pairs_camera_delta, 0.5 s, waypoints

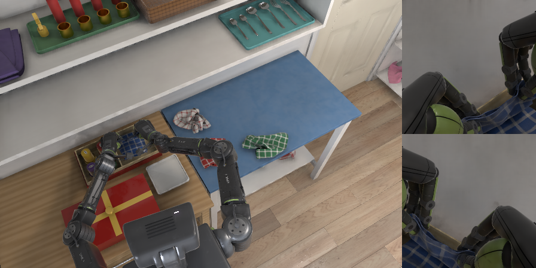R -307 -4 1582, -42 20 88, -49 -87 -4, 0, tips 16 37 125, 22 50 126, 4 49 126, -12 47 121, -28 90 109. L -386 27 1566, 10 -1 99, 24 97 -2, 0, tips 15 -36 125, 22 -49 125, 4 -47 125, -13 -47 122, -27 -49 110. Base. Camera 2206, -4 -54 -84

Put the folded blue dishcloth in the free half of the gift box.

R: position x=+4 y=+12 z=+2 rotation rx=+0.2 ry=+0.2 rz=+0.5 thumb thumb_x=+0 thumb_y=+17 thumb_z=-6 index index_x=-2 index_y=-10 index_z=-4 middle middle_x=+0 middle_y=-6 middle_z=-3 ring ring_x=+0 ring_y=+0 ring_z=+0 little little_x=+0 little_y=+0 little_z=+0 | L: position x=+4 y=+12 z=+2 rotation rx=+0.4 ry=-0.2 rz=+0.1 thumb thumb_x=+2 thumb_y=-20 thumb_z=-7 index index_x=-2 index_y=+8 index_z=-4 middle middle_x=+0 middle_y=+4 middle_z=-2 ring ring_x=+0 ring_y=+0 ring_z=+0 little little_x=+0 little_y=+0 little_z=+0 | base forward=+0 left=+0 turn_left=+0.0
